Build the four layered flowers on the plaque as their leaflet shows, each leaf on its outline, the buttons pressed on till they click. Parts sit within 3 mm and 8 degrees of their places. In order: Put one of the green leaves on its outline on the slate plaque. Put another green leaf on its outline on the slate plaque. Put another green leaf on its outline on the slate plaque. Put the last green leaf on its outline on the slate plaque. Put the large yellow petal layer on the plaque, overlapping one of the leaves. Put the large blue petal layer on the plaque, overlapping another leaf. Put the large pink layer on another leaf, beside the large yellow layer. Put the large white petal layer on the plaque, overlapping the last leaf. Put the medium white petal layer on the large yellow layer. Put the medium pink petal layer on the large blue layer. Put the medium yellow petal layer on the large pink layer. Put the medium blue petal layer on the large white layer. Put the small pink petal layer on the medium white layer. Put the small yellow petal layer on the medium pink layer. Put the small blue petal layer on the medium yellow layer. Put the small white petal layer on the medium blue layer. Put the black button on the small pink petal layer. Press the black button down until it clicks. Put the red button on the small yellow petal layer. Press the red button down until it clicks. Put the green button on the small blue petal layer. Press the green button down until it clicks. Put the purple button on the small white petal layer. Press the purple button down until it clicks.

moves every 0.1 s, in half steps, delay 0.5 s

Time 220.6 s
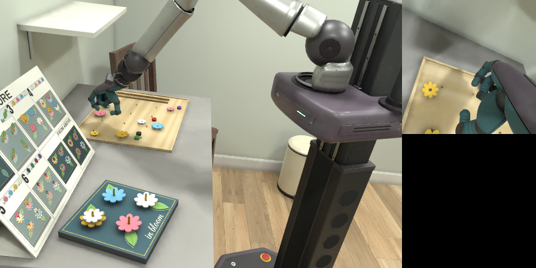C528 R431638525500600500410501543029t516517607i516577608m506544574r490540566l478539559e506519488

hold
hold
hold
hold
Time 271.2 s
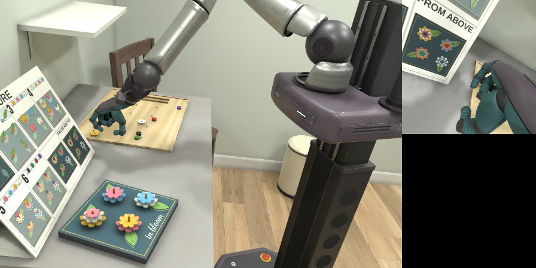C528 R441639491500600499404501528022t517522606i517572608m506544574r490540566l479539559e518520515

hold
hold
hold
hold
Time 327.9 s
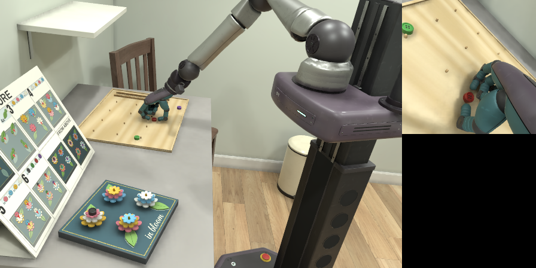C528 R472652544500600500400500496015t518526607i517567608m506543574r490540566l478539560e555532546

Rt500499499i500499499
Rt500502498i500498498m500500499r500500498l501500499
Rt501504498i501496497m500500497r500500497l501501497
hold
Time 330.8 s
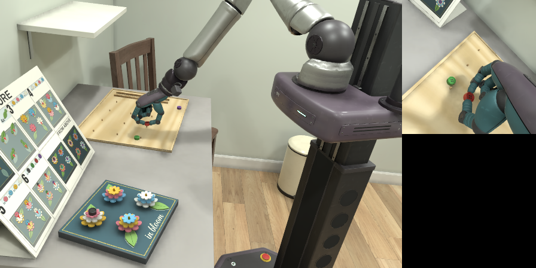C528 R468641509499600500400499491005t518532606i519560608m506545562r490542556l478542551e542517535

R489480350e430482410
R489478350500492500500e436484408
R489474353500494500500e441482402
R488478351500492500500e443484395
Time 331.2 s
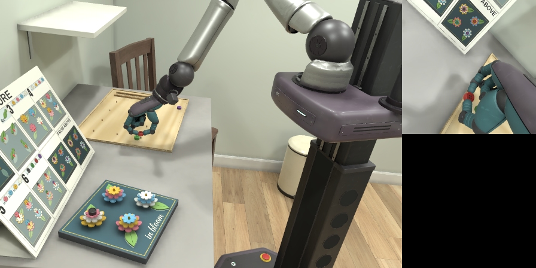C528 R466638483500600500401500487005t518532606i519560608m506545562r490542556l478542551e531514525

R489486350e442494391
R488496348500494500500e444504389
R489502353500494500500e449512390
R490510364500494500500e454522399
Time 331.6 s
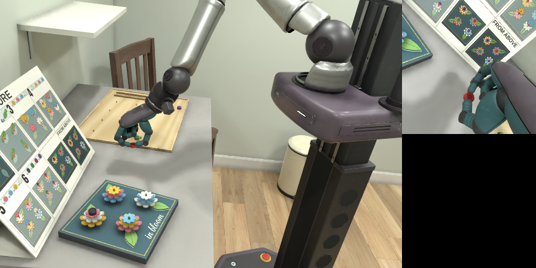C528 R464635463500600500401500484005t518532606i519560608m506545562r490542556l478542551e520511511

R492516383e462528413
R494520416
R497520450500498500500
R499516476
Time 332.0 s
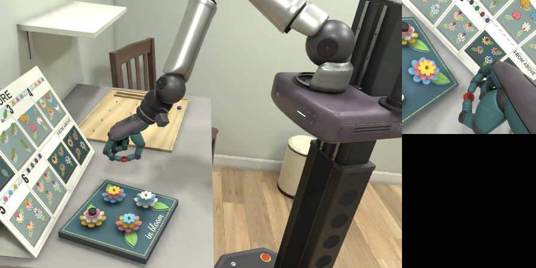C528 R462634437500600500402500480005t518532606i519560608m506545562r490542556l478542551e511511494

R500510490
hold
hold
hold
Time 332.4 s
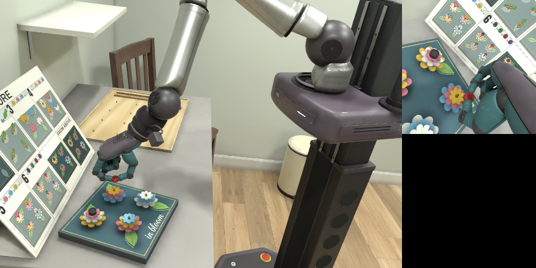C528 R461637424500600500402500479005t518532606i519560608m506545562r490542556l478542551e506515482

hold
hold
hold
R502498503
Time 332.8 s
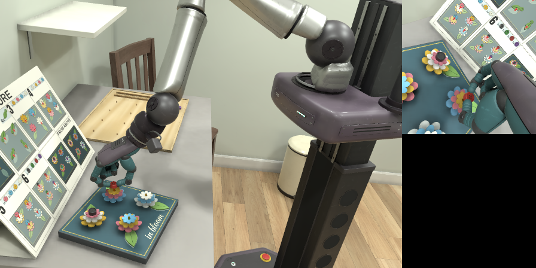C528 R461639423500600500402500478005t518532606i519560608m506545562r490542556l478542551e505516481

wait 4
R503500500500504500500
R503504500500508500500
R503508500500512500500
R503510500
R503510500
R501510502
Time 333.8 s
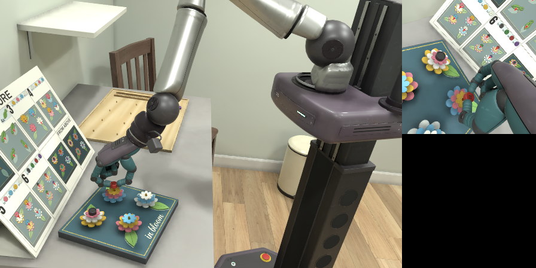C528 R461638423500600500402500479005t518532606i519560608m506545562r490542556l478542551e505516481

R501510502t500502499i500497499
Rt500500499i500499500
Rt500497501i500502500
Rt500496500i500503500
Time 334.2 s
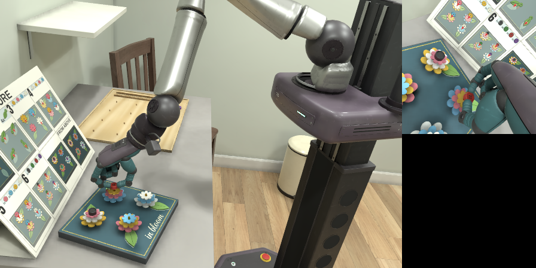C528 R461640423500600500401501483005t518532606i519560608m506545562r490542556l478542551e505517480

hold
Ri500502500
Rt500501500m500499505r500498503l500499501
Ri499501500m500499506r500498506l501498505
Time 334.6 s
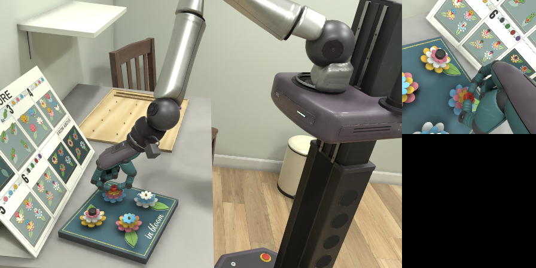C528 R461641423500600500401500484007t518531606i518561608m506545562r490542556l478542551e504519480

Rm500500506r500498506l500499504
Rt499500500m500500506r500500503l500499503
Rm500500505r500500502l501498503
Rm500500502r500500502
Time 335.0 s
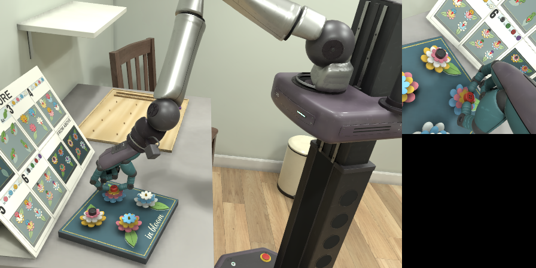C528 R461641423500600500401501484011t518529606i518564608m506545563r490542556l478541551e504519480

Rm500500502l501499503
R503494500m500500502r500500502
R501490502r500500502
R501484502r500500502l500501501
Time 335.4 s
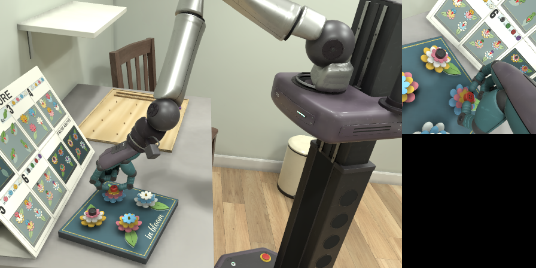C528 R461641423500600500401501484010t518529606i517564608m506544571r490540562l478540555e504519480

R501484502
R501484502498500501500t500505500i501495500
hold
Ri500494500
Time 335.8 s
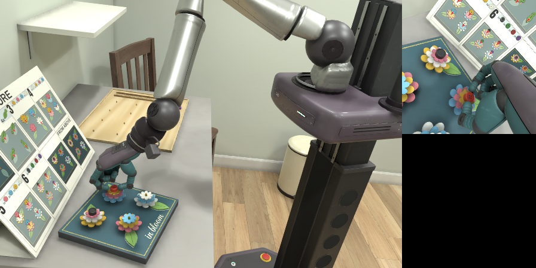C528 R461641423500600500401500484010t517529606i517565608m506544574r490540565l479538559e504518480

Ri500494500
R503500500t500501500i500494500
R503502500t500497500i501494499
R503506500t500498500
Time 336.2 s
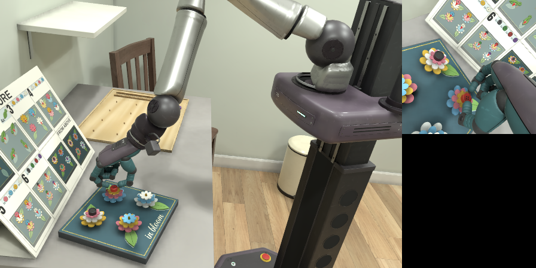C528 R461639423500600500401500484005t517533606i518561608m506544574r490540566l479539559e505516480

R501510502t500502499i500497498r500500499
R501512502t500504500i500497500r499500500
R501512502t500505500i500498500r499500500
R504512502t500504501
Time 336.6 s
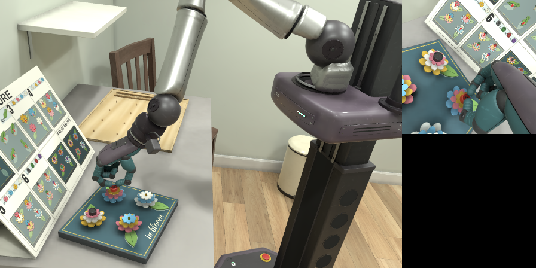C528 R461639423500600500401500484001t517533606i519554608m506544574r490540566l479539559e505516481

R504512502t500504501r501500500
R504506502
R504496502t500504500e501500504
R504492502t500504500
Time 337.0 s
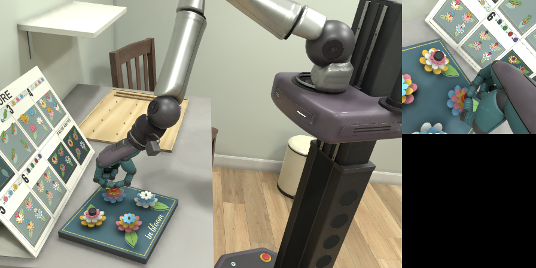C528 R460640423500600500401500484000t517537606i519551607m506544574r489540566l479539559e505518481

Rt500504500
Rt501502499i501498499
R503494500t501504497i501494497m500500497r500500497l500500498
Rt501505496i501493496
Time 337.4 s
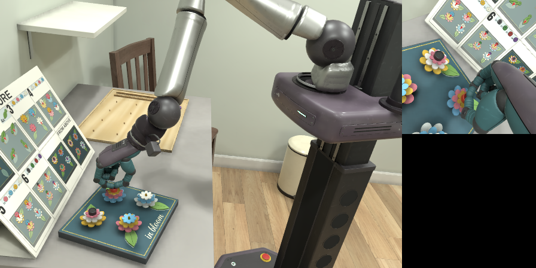C528 R461640423500600500401500484000t517540606i519552607m506544574r490540566l479539559e505518481

Ri501494497m500500497l501500497
Rm500500497r500500497l501501497
R501492502t501504498i501497498l501500498
R502482506t500497501i499505500m500500501r499500501l500500501
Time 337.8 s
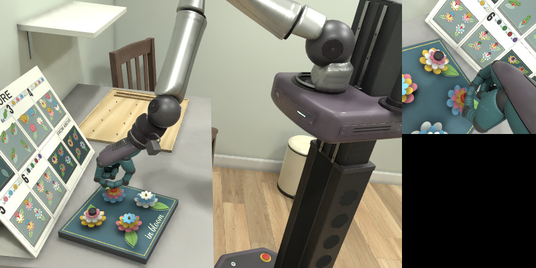C528 R461639423500600500401500484000t517541607i519552608m506544573r491540565l479539559e505517481

R503474523501504502500t500490500i498515501m500499504
R503472550501510502500t499487499i498515500m500500505r500500502
R503476583500518500500t500488500i498513500m500500502r500500502l500500502
R503482613500524500500t500493502m500500501r500500502e529478568
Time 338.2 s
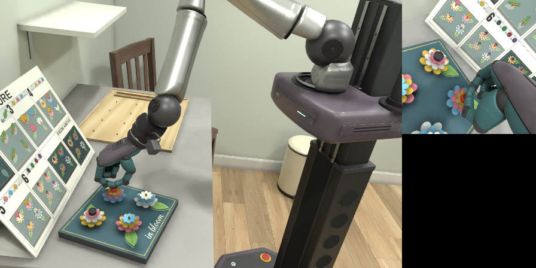C528 R461639423500600500401500484000t517540606i520551607m506544569r491540561l479540555e505517481

R505490632500528500500t500497501m500500501r500500502l500500502
R506494641500532500500
R506502644500534500500
R505510642500536500500e532500571
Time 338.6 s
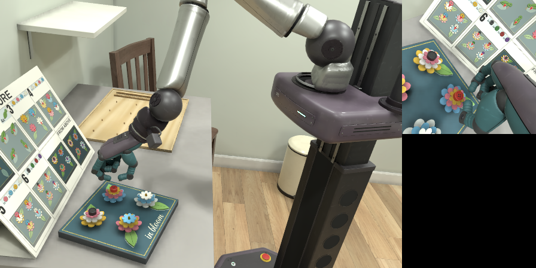C528 R461635429499600500401499488011t517529606i518566608m506544574r490540564l479539557e507512484

R505522642500536500500e528514574
R505530642500536500500e527524572
R505534642500536500500
R505534639500536500500
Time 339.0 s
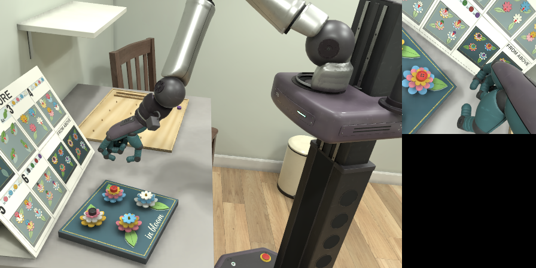C528 R461634452499600500400499506016t517526607i517569608m506544574r490540566l479539559e513510496

R505528639500534500500
R506520641500534500500e533516557
R506514634501530502500e534512552
R506512621501526502500e532510546
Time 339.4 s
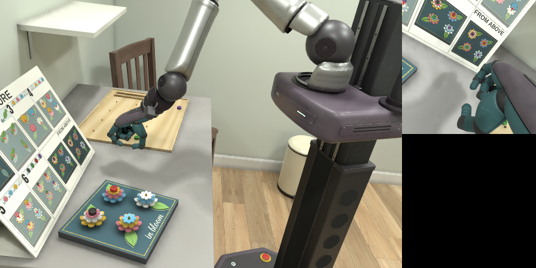C528 R462639474500600500403500525016t517526607i517569608m506544574r490540566l479539559e517512507

R504514595501520502500
R504518565500514500500
R503516538
R502510516500504500500
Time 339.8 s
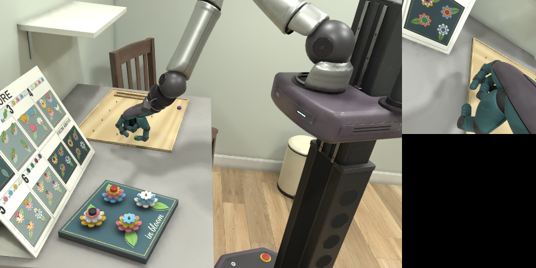C528 R462642493500600500409500540016t517526607i517569608m506544574r490540566l479539559e522515516

R502504506
hold
hold
hold
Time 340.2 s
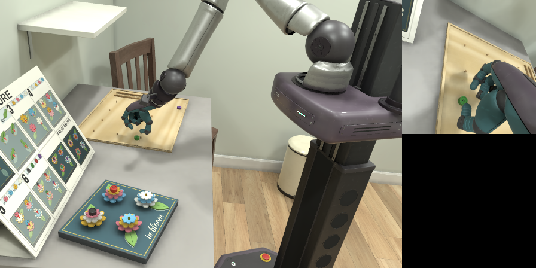C528 R462645506499600500413500549016t517526607i517569608m506544574r490540566l479539559e525517520

R502510499500502500500
R502520499500506500500
R503530498
R503534498
R502528499
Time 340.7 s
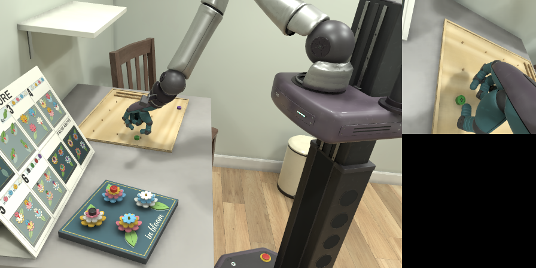C528 R462645507499600500413499549016t517526607i517569608m506544574r490540566l479539559e525517521

R502520499
hold
hold
hold
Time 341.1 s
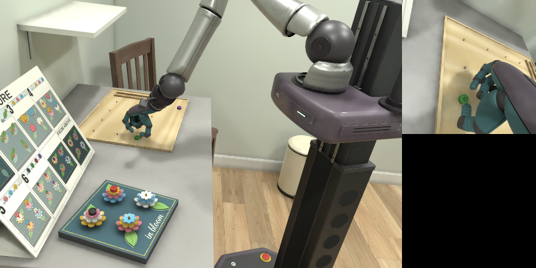C528 R462650507500600500414500551016t517526607i517569608m506544574r490540566l479539559e523521521

Rt501505500i501495500
hold
R503500500i501495500
Ri500495500
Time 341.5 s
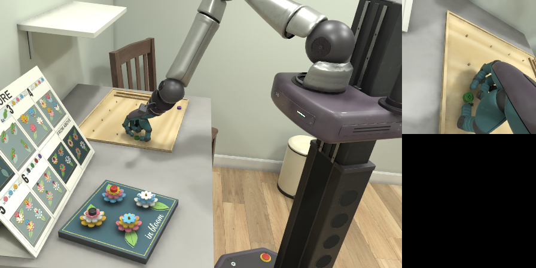C528 R462652507500600500414500551016t517526607i517569608m506544574r490540566l479539559e522523521

Ri500495500
Rt499501499i500495500
R502498499t500499499i500499499
Rt500502498i500498498m500500498r500501499l500500499
Rt501504498i501497498m500500497r500500497l500500497
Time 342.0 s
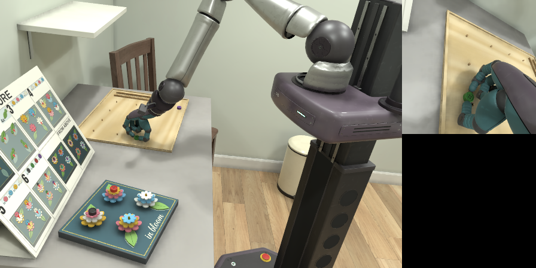C528 R462652507500600500414500551008t518530607i518564608m506544574r490540566l479539559e522524521

Rm500500497l501500497
Rt500505499i501495499m500500497r500500497
Ri501494498m500500497r500500497l501501498
Rt500503499m500500497l500500498
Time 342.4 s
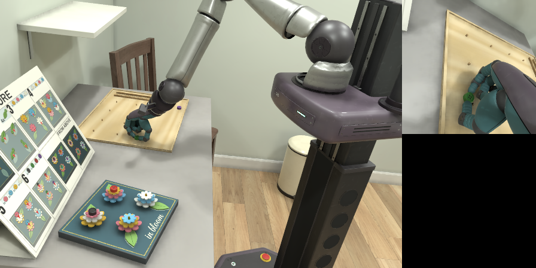C528 R462652507500600500414500552007t518530606i518561607m506544574r490540565l479539559e522524521

Rt500502499i500497498m500500497r500500497l500500498
Rm500500497r500501498l500500498
hold
Rt500501500i501497499r499502499l500501499
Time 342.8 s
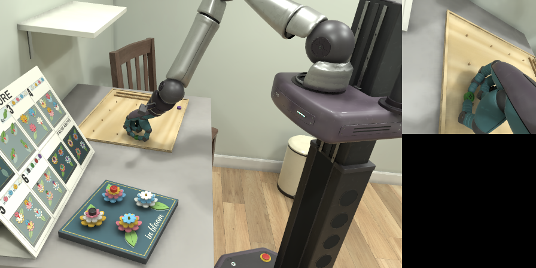C528 R462652507500600500414500551005t518532606i518560608m507544570r490540562l479540556e522524521

Rr499501500l500501500
R502484499m500500501l500500501
R502468496502498499500t500501499r500500501e506474495
R505450474502490499500
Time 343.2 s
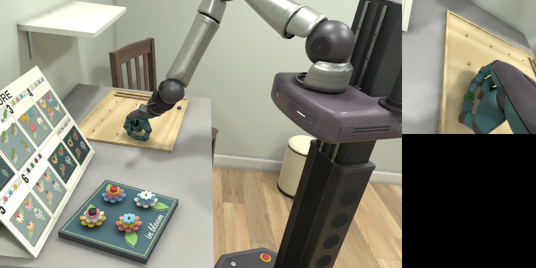C528 R462652507499600500414500551005t518532606i518561608m507544567r490540559l479540554e522523521

R508442444500480500500
R513450405500470500500
R514462376500462500500e487466467
R517470360500456500500e479478463
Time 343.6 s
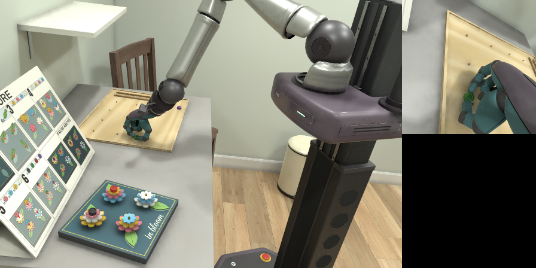C528 R462650507500600500414500551006t518532607i519561608m507544567r490542559l478540554e523522521

R519472353500452500500e478482461
R517466354500448500500e480476457
R519462356500448500500e481472452
R517462357499448498500e480472447
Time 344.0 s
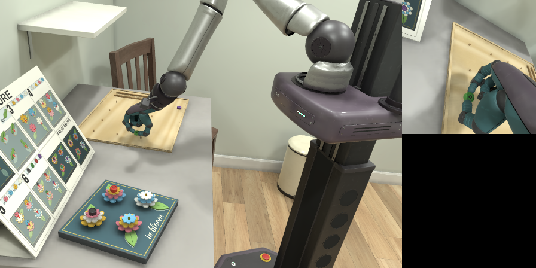C528 R463643498500600500409500542006t518532607i519561608m507544567r490542560l478540554e523515517

R518468358499448498500
R518478358500448500500
R518486358500448500500
R517492357500448500500e469504436
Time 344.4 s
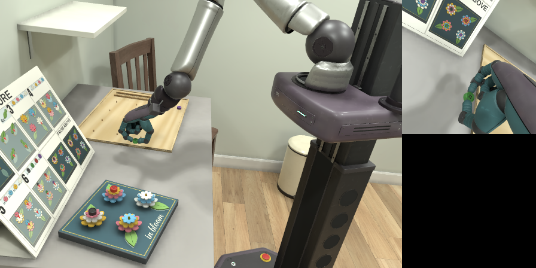C528 R465639475500600501402500518006t518532607i519561608m507544567r490542560l478540554e519512510

R517496357500448500500e468508431
R517498354497448500500
R518498351497448500500
R518500348499450498500
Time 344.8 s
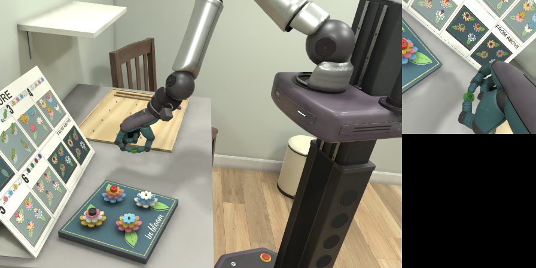C528 R468634453500600501401500490006t518532607i519561608m507544567r490542560l478540554e515509501

R518504351500452500500
R517510364500458500500e474518409
R516516382498464501500
R512520416498474501500i500496498
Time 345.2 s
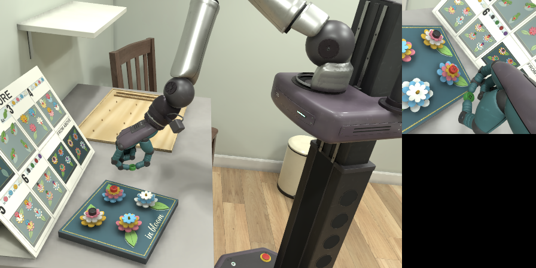C528 R470634431500600501407500462006t518532607i519561608m507544567r490542560l478540554e510510490

R509522448498482501500
R503516475
R503512490
R502504496
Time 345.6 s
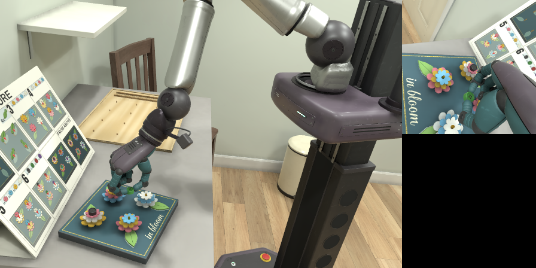C528 R473635408500600501420501440006t518532607i519561608m507544567r490542560l478540554e506511474

hold
hold
hold
hold
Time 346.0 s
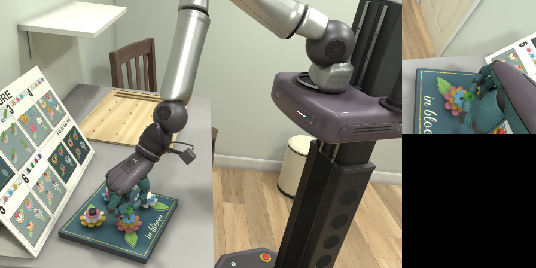C528 R474638399500600501426500433005t518532607i518560608m507544567r490542560l478540554e504515470

R501502502500498500500
R503504500500496500500
R501508502
R503510500
R501512502
R501512502i500497499
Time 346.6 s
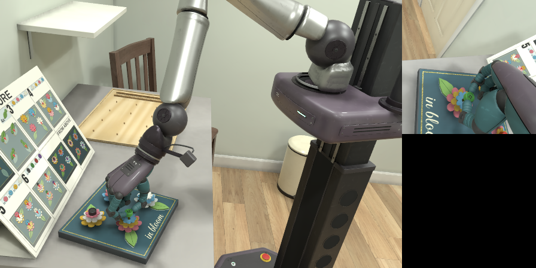C528 R474639399500600500426500432005t518532607i518560608m507544567r490542560l478540554e504516470

R501508502t500501500i500499500
Rt500499500i500501500
Rt500497500i500503500
Rt500497500
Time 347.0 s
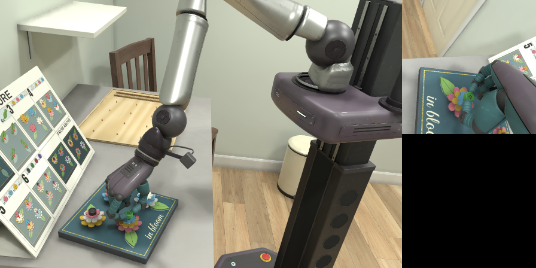C528 R474640399500600500427500431005t518532607i518560608m507544567r490542560l478540554e504517471

hold
Rt500499500
Rt500501500i500501500m500500503r500500502l500500502
Rm500500505r500499504
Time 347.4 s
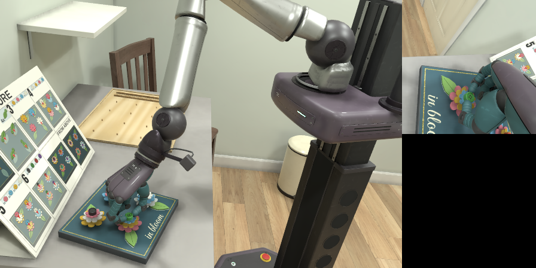C528 R474641399500600500427500431008t518530607i518562608m507544567r490542560l478540554e503518471

Rm500500505r500499505
Rm500500504r500499503l500500502
Rr500500502
hold
Rr500500501l501500501
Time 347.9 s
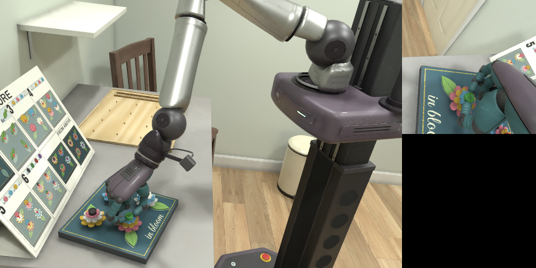C528 R474641399500600500427500431010t518529607i518564608m507544571r490541562l478540556e503518471

R501494502
R501488502
R501484502l500499501
R502482503t499505500i500495500m500500501
R502486503l500499501
Ri500495500
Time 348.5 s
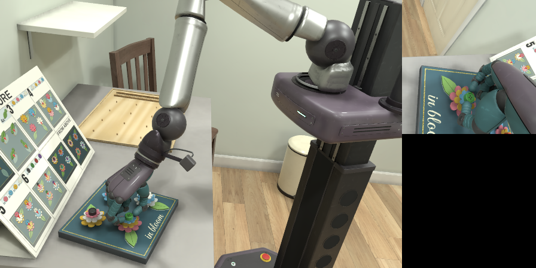C528 R474641399500600500427500431010t518529607i518564608m507544574r490540565l478540558e503518471

Ri501495500
Rt501501500i501495500
R501502502t501502500i501494500
R501504502t500503499i500495499
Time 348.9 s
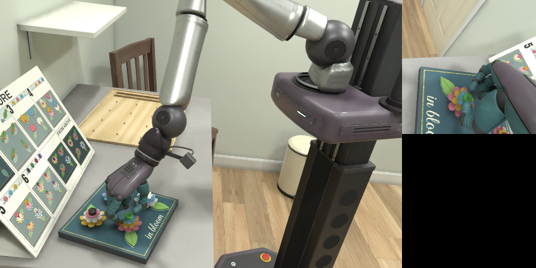C528 R474639399500600500427500431006t518531607i518562608m507543574r490540566l478539559e504516471

R501508502i500496499
R501510502t499503500
R501512502t500503500
R501514502t500504500
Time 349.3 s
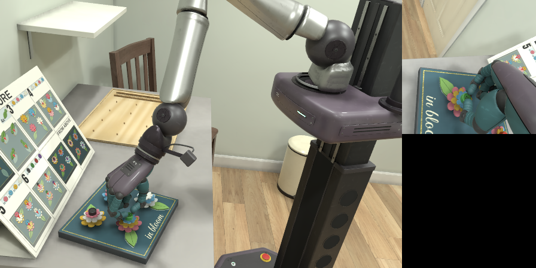C528 R474639399500600500427500431000t518535607i519555608m507544574r490540566l478539559e504516471

Rt500504500
hold
R502502503
R502494503
